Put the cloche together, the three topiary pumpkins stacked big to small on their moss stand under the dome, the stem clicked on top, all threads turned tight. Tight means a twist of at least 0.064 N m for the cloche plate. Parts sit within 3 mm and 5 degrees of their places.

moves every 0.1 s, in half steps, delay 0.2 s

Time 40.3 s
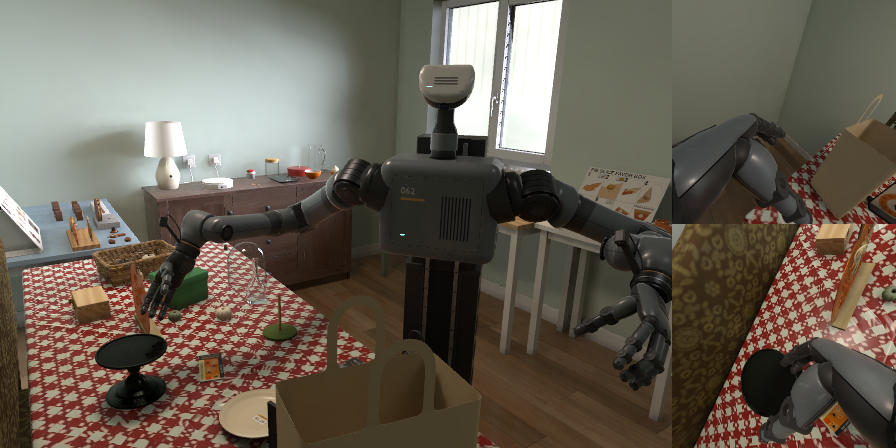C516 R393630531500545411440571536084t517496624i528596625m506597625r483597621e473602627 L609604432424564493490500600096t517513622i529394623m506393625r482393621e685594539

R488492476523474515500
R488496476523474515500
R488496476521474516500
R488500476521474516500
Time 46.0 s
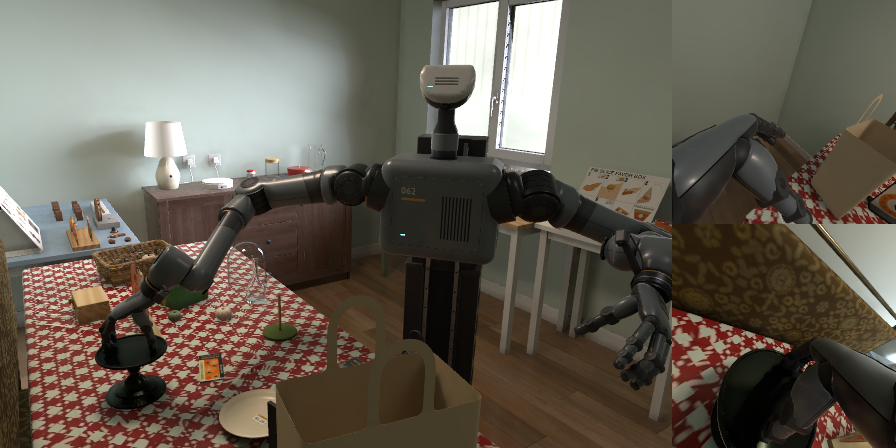C516 R383650512499600499400499495084t517496624i528596625m506598625r483597621e443581594 L609604432424564493490500600096t517513622i529394623m506393625r482393621e686594539

R503510500499598498500
R503510500500572497500
R502508499500532497500
R500508500m500498501
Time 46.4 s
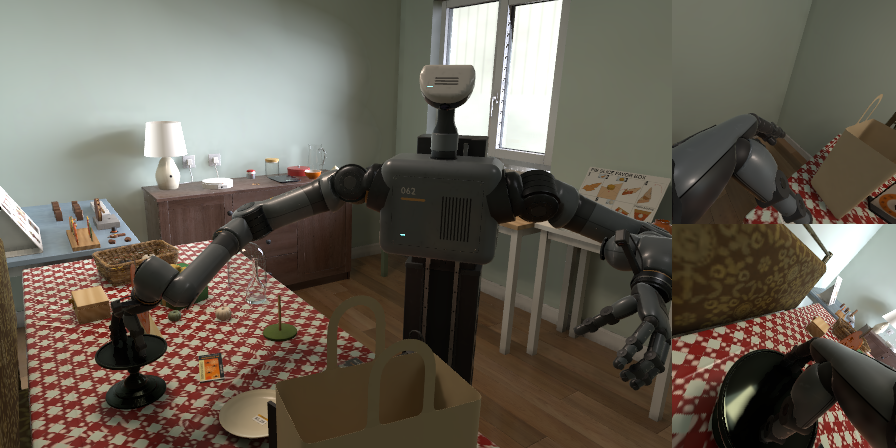C516 R383650512499600499429500570084t517496624i528596625m506598624r483597621e445594574 L609604432424564493490500600096t517513622i529394623m506393625r482393621e686594539

hold
Rm500497501
R500502500e498492507
R500492500
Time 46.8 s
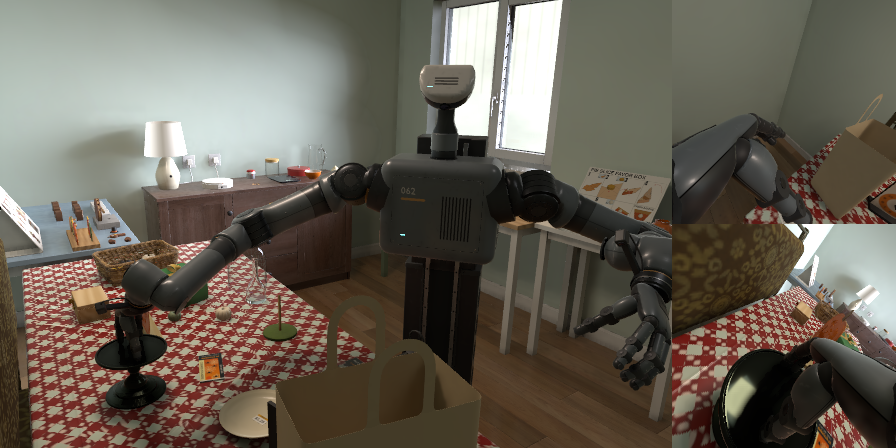C516 R383650512500600500440500580085t517496624i528596625m506599624r483597621e446595569 L609604432424564493490500600096t517513622i529394623m506393625r482393621e686594539

R499488498499474498500
R498492501500436500500
R500496503500410500500
R501498502500404500500m500501500e494444596
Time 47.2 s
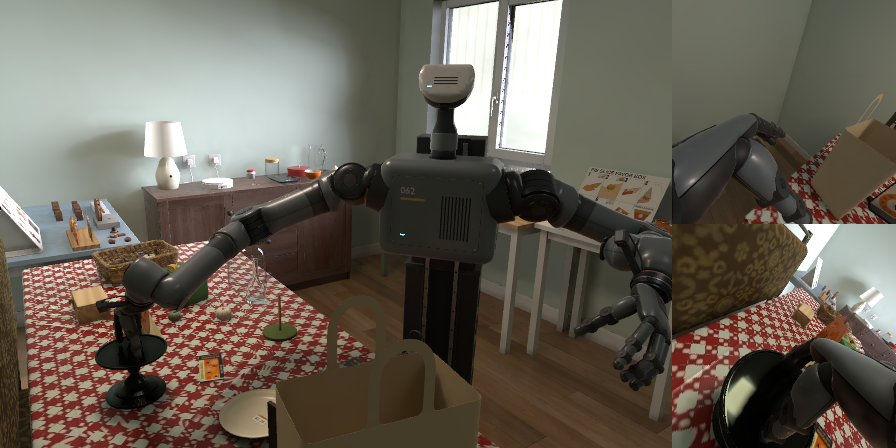C516 R383649512500600500433500575083t517496624i528596625m506597625r483597621e445593572 L608604432424564493490500600096t517513622i529394623m506393625r482393621e685594539

R500500497499402498500m500501499
R500502497499402498500
R500500497499400498500
R502498499499402498500e505430543
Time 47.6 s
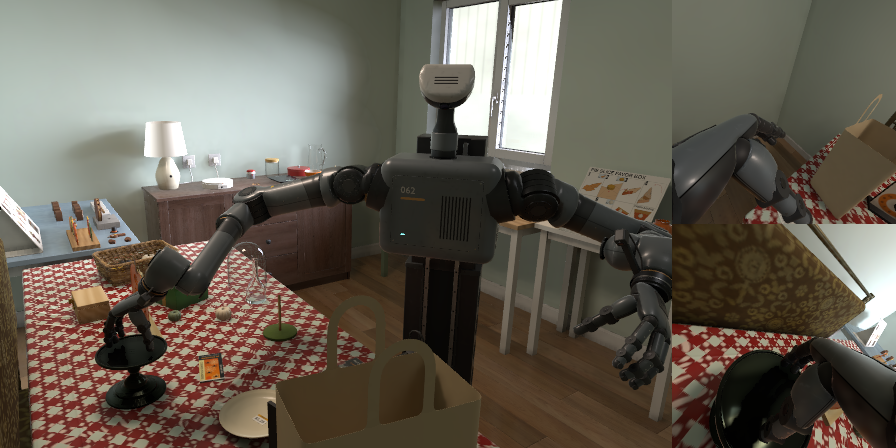C516 R383649512500600501401500514084t517496624i528596625m506597625r483597621e443583591 L609603432424564493490500600096t517513622i529394623m506393625r482393621e685593539

R500498500498412501500
R500498497498426501500e500444503
R499498498499434498500
R496498501499440498500
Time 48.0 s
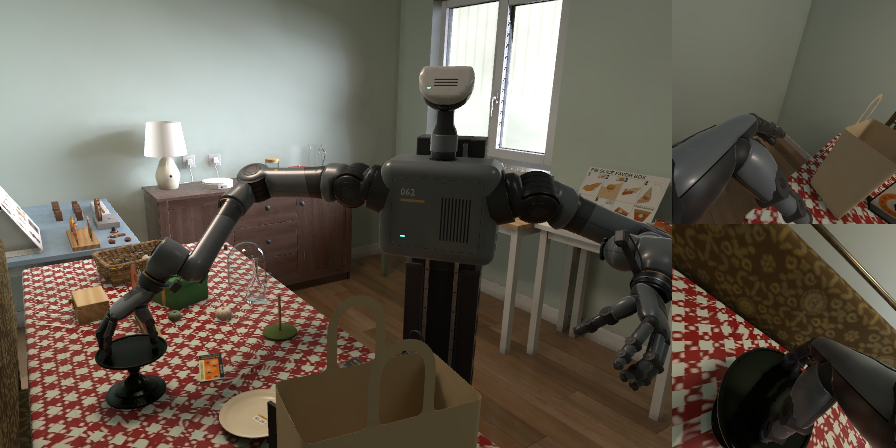C516 R383649512500600501416500445084t517496624i528596625m506597624r483597621e444569600 L609604432424564493490500600096t517513622i529394623m506393625r482393621e686594538

R494498502500446500500
R497498500500448500500
R502500499500448500500e500550503
R502500499502438499500e503592497
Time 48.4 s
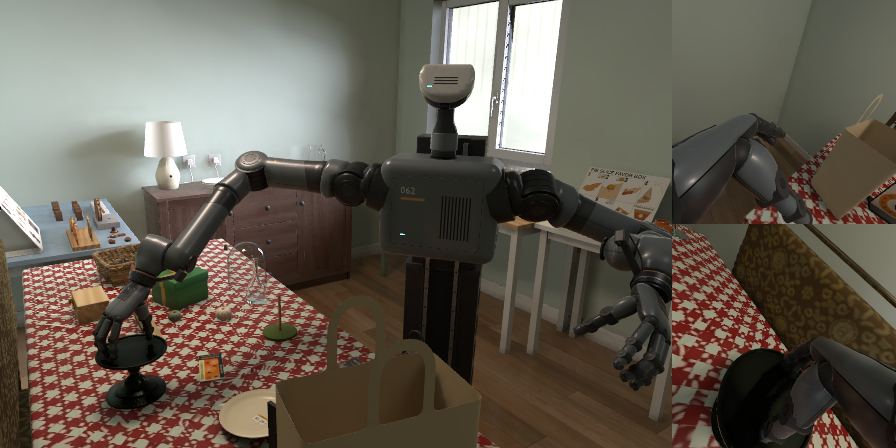C516 R383649512500600501449500414084t517496624i528596625m506597624r483597621e443562598 L609604432424564493490500600096t517513622i529394623m506393625r482393621e686593539

R498502504502424499500e504604473
R500506503500434497500
R504514499502464499500
R502514499501504502500
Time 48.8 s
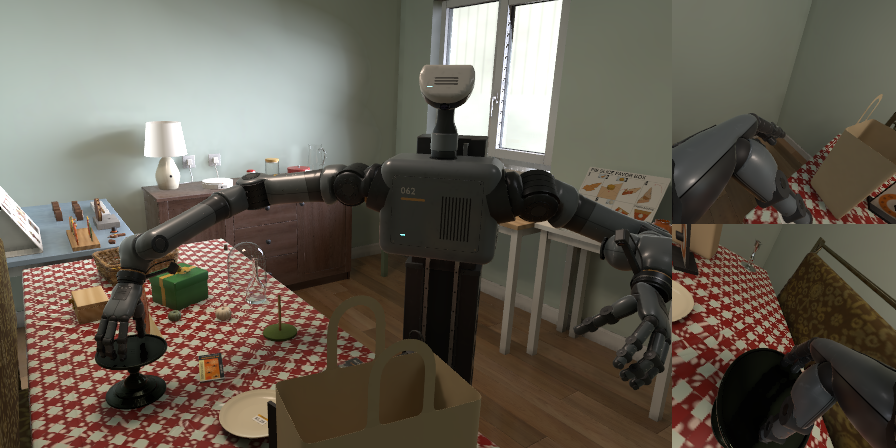C516 R383649512500600500495500400084t517496624i528596625m506597624r483597621e443579595 L609603432424564493490500600096t517513622i529394623m506393625r482393621e686593539

R500508503501546502500
R498508504503570500500m500501501
R498508501500570500500
R502508499500562500500
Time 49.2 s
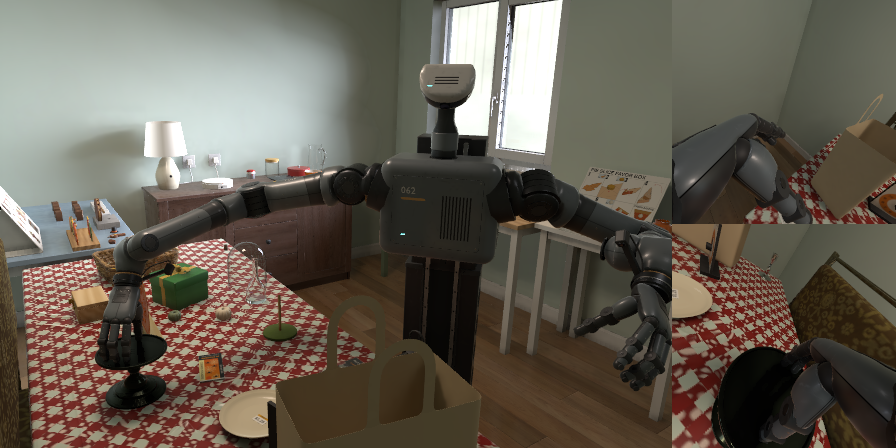C516 R383650512499600500495500400084t517496624i528596625m506597624r483597621e444580595 L609604432424564493490500600096t517513622i529394623m506393625r482393621e685593539

R503508500502556499500m500501501e497452503
R503508500500558497500
R504510499499562498500m500502501
R503510500500566500500
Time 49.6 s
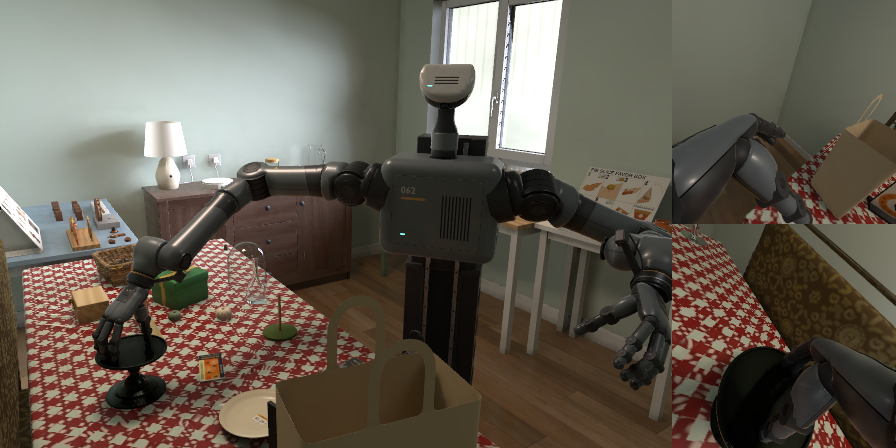C516 R383650512500600500449500414083t517496624i528596625m506596624r483597621e444568600 L609604432424564493490500600096t517513622i529394623m506393625r482393621e685593539

R501510502500574500500m500502501
R500510500499588498500
R500510500500596497500m500502501
R500510500500596497500e497560443
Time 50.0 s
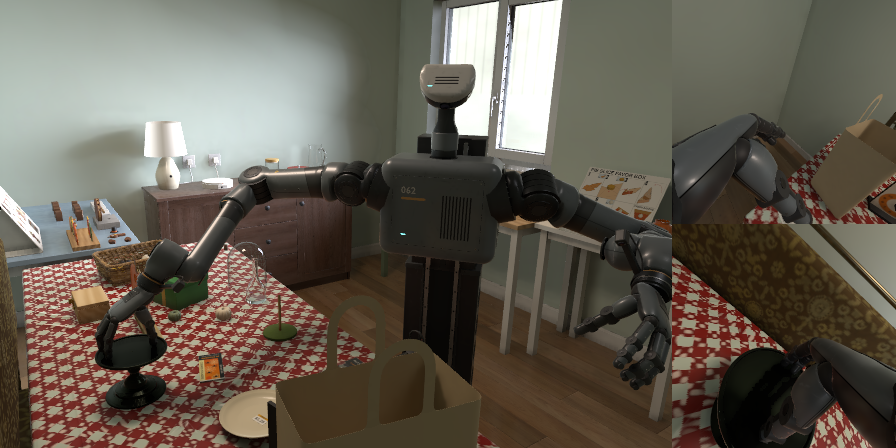C516 R383650512499600500414499449083t517496624i528596625m506597625r483597621e445574601 L609603432424564493490500600096t517513622i529394623m506393625r482393621e686593539

R500510500499600498500m500502500e498556429
R500510500499598498500
R500510500500598497500
R501510502500598497500
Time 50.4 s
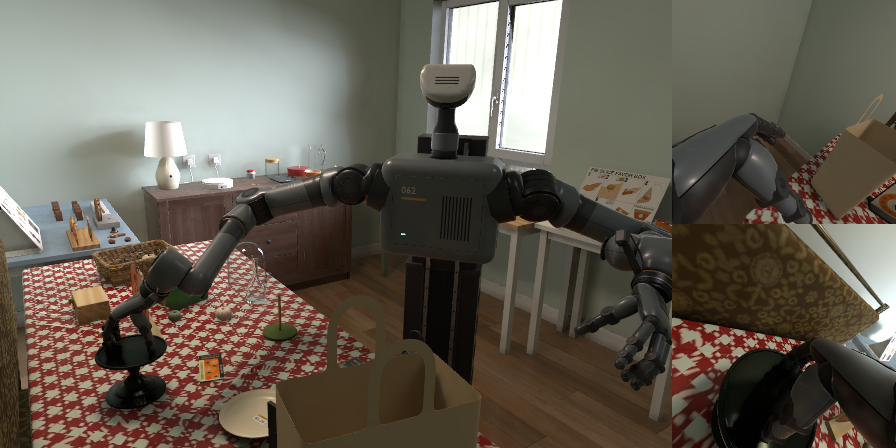C516 R383650512499600499402499521084t517496624i528596625m506597625r483597621e444588590 L609604432424564493490500600096t517513622i529394623m506393625r482393621e686593539

R503510500502576499500
R502510499500536500500
Rm500500501
hold
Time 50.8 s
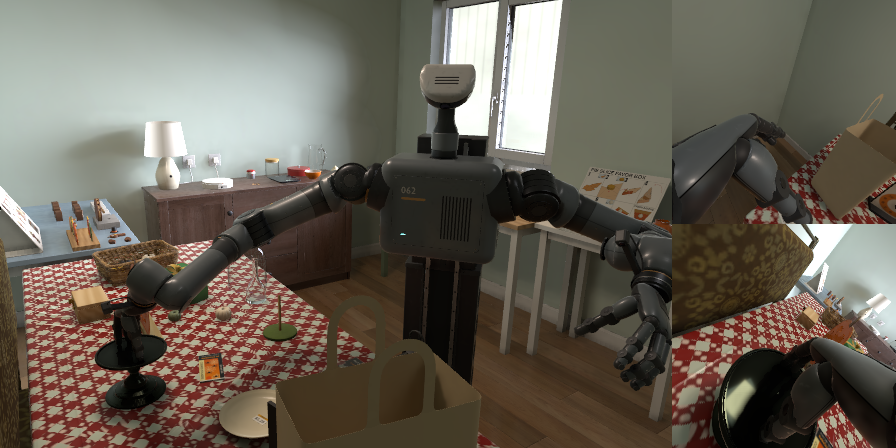C516 R383651512500600500436500577084t517496624i528596625m506598624r483597621e446597570 L609604432424564493490500600096t517513622i529394623m506393625r482393621e686593539

R498508501
hold
R499504498
R498492501m500500501
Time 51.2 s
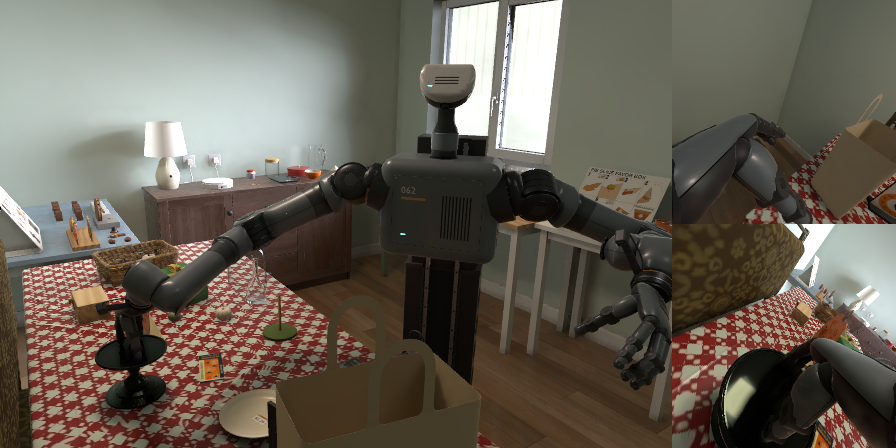C516 R383651512500600501439499579084t517496624i528596625m506598625r483597621e447597569 L609604432424564493490500600096t517513622i529394623m506393625r482393621e686593539

R497488500497480500500m500499500
R497492500499440498500e488474567
R498496501500412500500e487460594
R501498502498402501500
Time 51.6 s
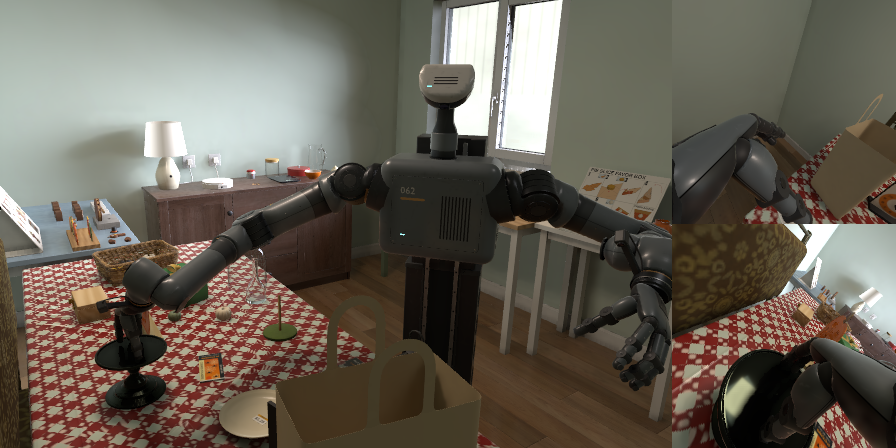C516 R383649512500600500435500576084t517496624i528596625m506598625r483597621e446596571 L608604432424564493490500600096t517513622i529394623m506393625r482393621e686593539

R500500500500402500500
R500500497500402500500
R500500497499402498500e503434566
R500500497499400498500
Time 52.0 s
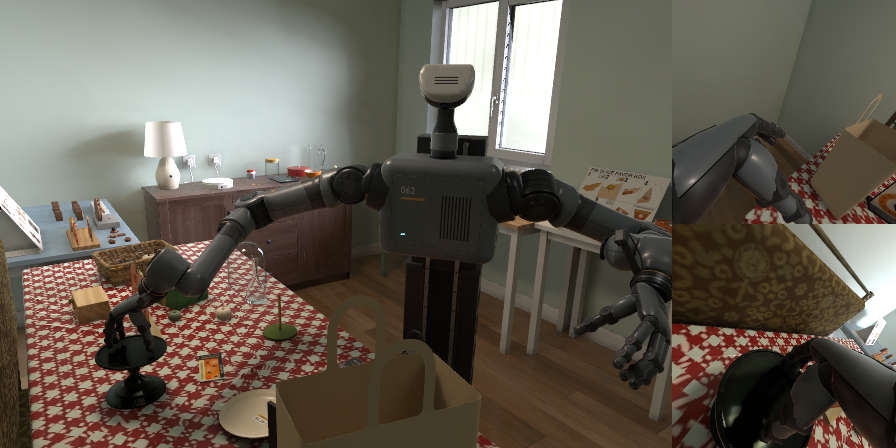C516 R383649512500600501401500516084t517496624i528596625m506597625r483597621e444587591 L609603432424564493490500600096t517513622i529394623m506393625r482393621e685593539

R502498499497408500500
R500498500497422500500e495440507
R499498498499428498500
R497498500500436500500
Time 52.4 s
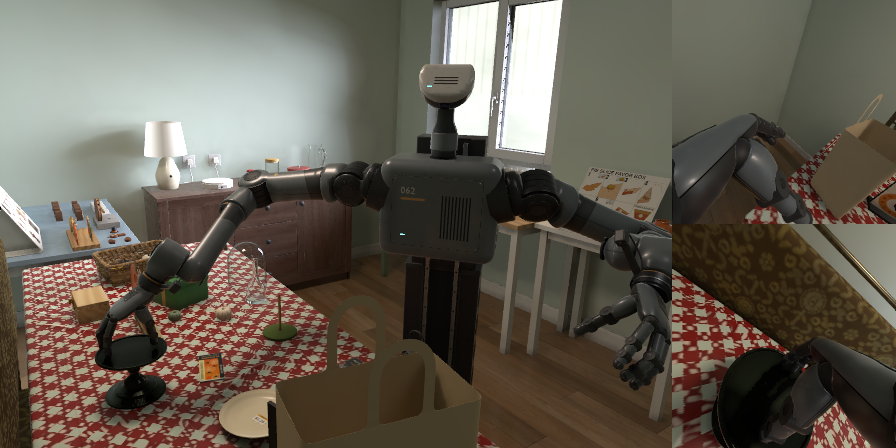C516 R383650512500600501415501447084t517496624i528596625m506597625r483597621e445574602 L609603432424564493490500600096t517513622i529394623m506393625r482393621e685593539

R496498501498442501500
R496498501500444500500
R500500500500442500500e501566494
R500500500502432499500e507604484
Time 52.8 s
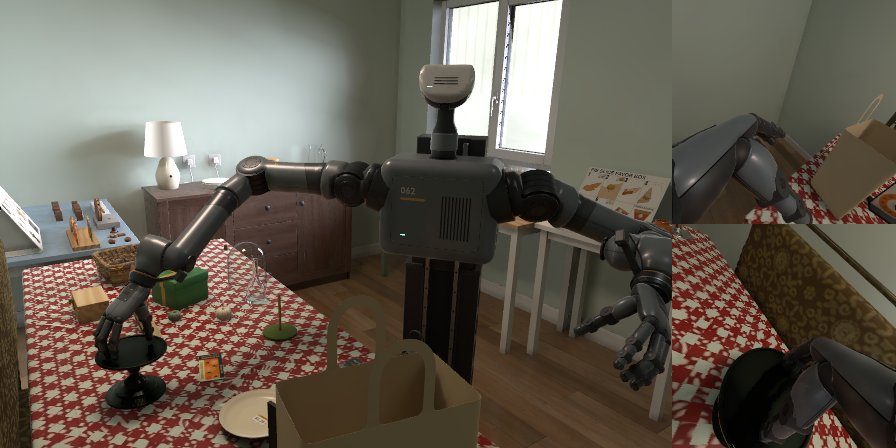C516 R383650512500600500452500412084t517496624i528596625m506597625r483597621e443566599 L609604432424564493490500600096t517513622i529394623m506393625r482393621e686594539

R500504503502424499500
R503510500500444497500
R503512497
R501510502501522502500
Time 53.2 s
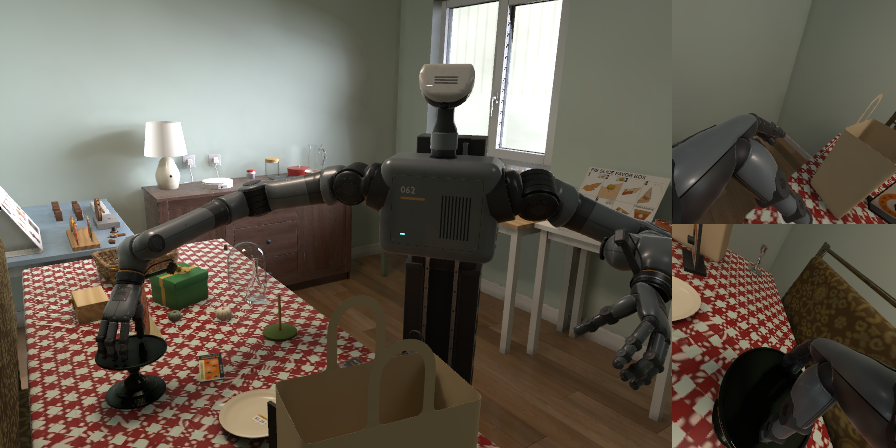C516 R383650512500600500500500400084t517496624i528596625m506597625r483597621e444583594 L609603432424564493490500600096t517513622i529394623m506393625r482393621e685593539

R499510506503560503500
R498510504503576500500
R500510500502574499500e505464535
R503510497502568499500e510504528
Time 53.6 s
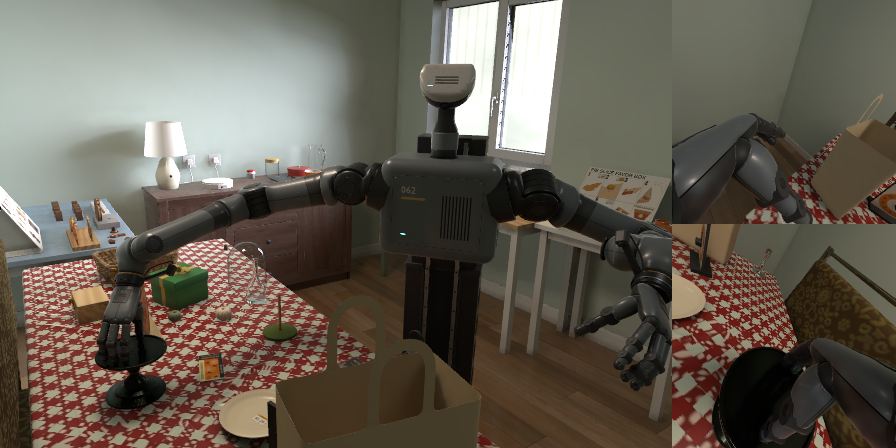C516 R383650512500600499496499400084t517496624i528596625m506597624r483597621e444582597 L609604432424564493490500600096t517513622i529394623m506393625r482393621e685593539

R504510499500568500500e515536524
R503510500500574500500m500502501e516550513
R501510502500580497500
R500510500500588497500
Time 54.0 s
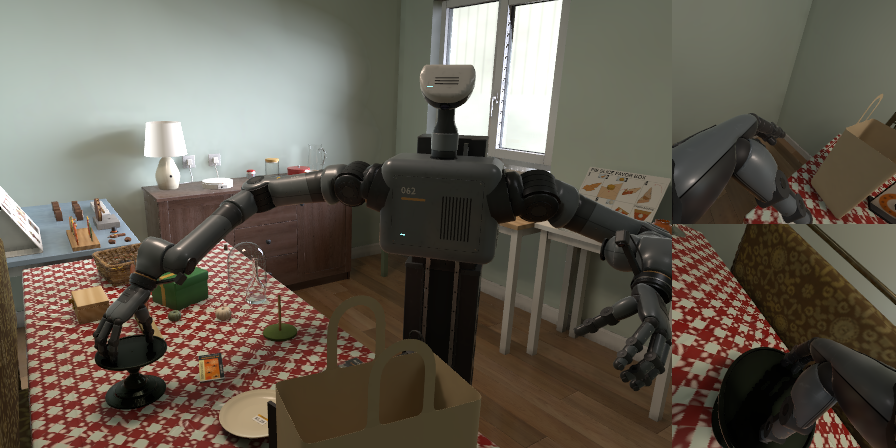C516 R383651512499600500439500421083t517496624i528596625m506596624r483597621e446581604 L609604432424564493490500600096t517513622i529394623m506393625r482393621e686594539

R502510499502594499500
R500510497500598500500
R499510498500598500500
R500510500500598497500e501540411
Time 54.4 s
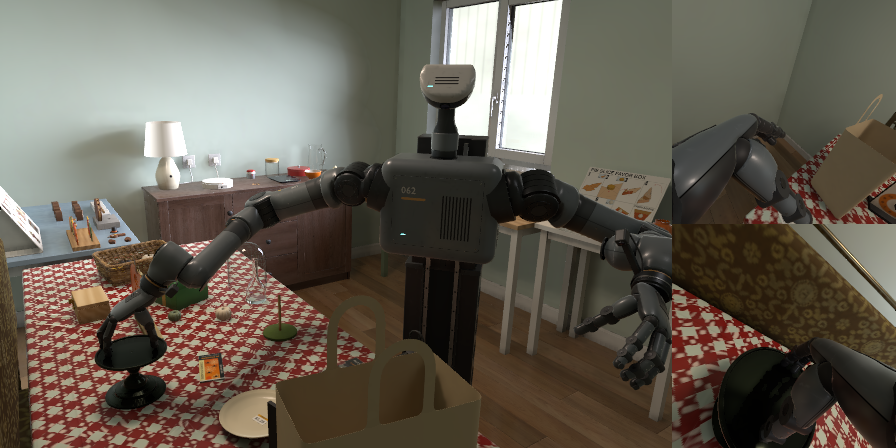C516 R383650512500600500403500474084t517496624i528596625m506597625r483597621e448592599 L609604432424564493490500600096t517513622i529394623m506393625r482393621e686594539

R500510500500598497500e497524403
R498510501500600500500e502518397
R498510501500592500500e509516399
R500510500499558498500
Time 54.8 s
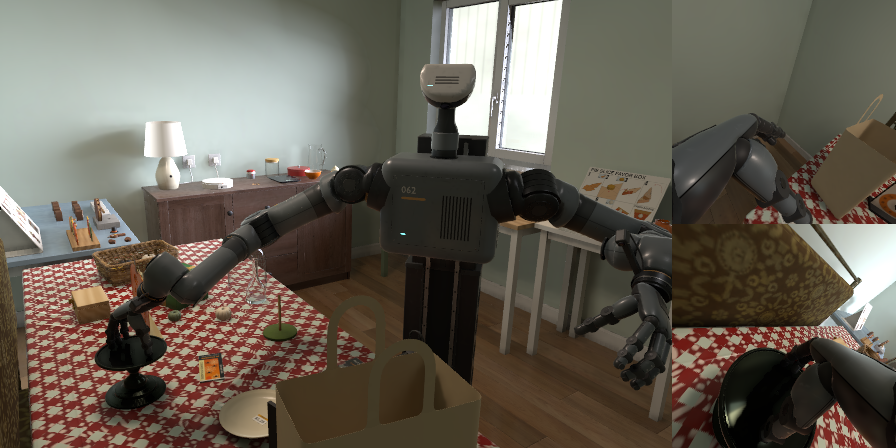C516 R383651512500600500411500546084t517496624i528596625m506597625r483597621e448601581 L609604432424564493490500600096t517513622i529394623m506393625r482393621e686593539

hold
hold
hold
hold
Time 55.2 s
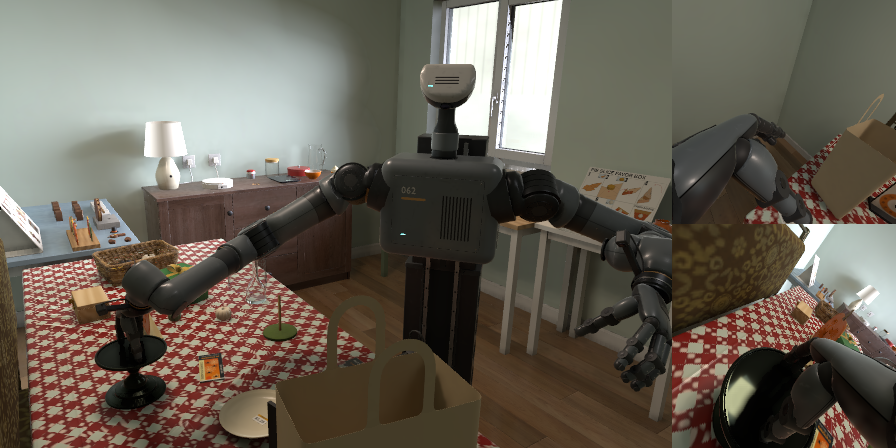C516 R384651511500600500440500580084t517496624i528596625m506598624r483597621e450603567 L609604432424564493490500600096t517513622i529394623m506393625r482393621e686593539

R497498500
R496490501498494501500
R494490502498460501500m500501500
R497494500500422500500m500499500
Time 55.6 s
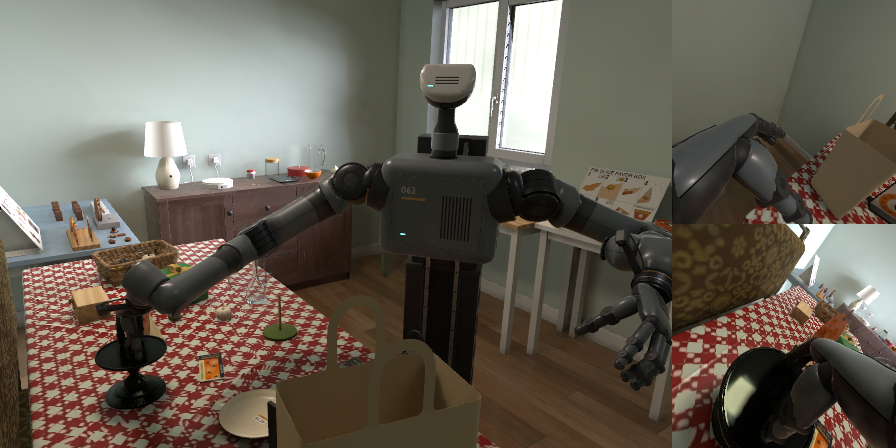C516 R384651512500600500439500580084t517496624i528596625m506597625r483597621e450603567 L609604432424564493490500600096t517513622i529394623m506393625r482393621e686593539

R500496500500404500500e489470605
R500498500499402498500
R500500500499402498500
R500500497497402500500
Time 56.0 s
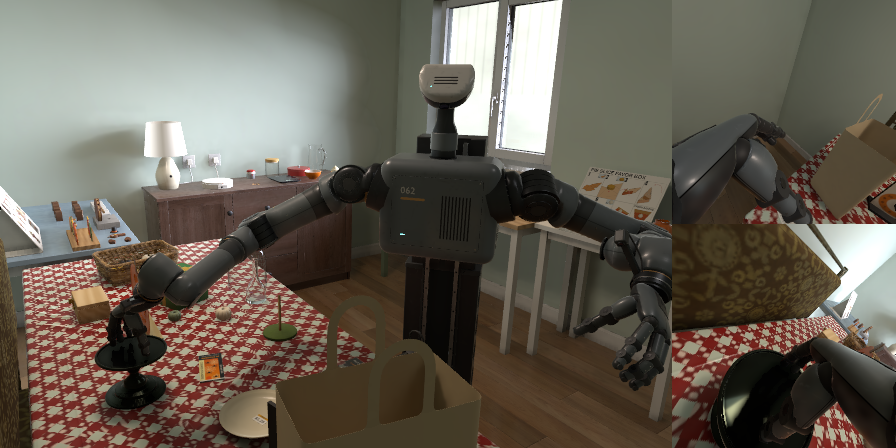C516 R383649512500600501409500542084t517496624i528596625m506598625r483597621e448599583 L609604432424564493490500600096t517513622i529394623m506393625r482393621e685593539

R500498497497402500500
R502498499498402501500e498444551
R500498500498408501500
R499498498499414498500
